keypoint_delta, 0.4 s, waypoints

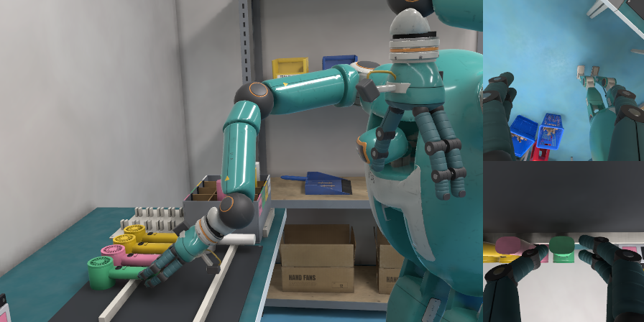R -214 459 993, -80 58 16, -16 4 -99, 41, tips 0 -30 145, 12 28 147, -12 28 147. L 217 181 655, 0 100 0, -34 0 94, 126, tips 0 75 145, 12 -74 147, -12 -74 147. Base. Camera 497, -1 23 97, 100 5 0

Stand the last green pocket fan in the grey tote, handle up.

R500502500496500479504498523t500512500i500488500m500487500 L500500500 B500500500
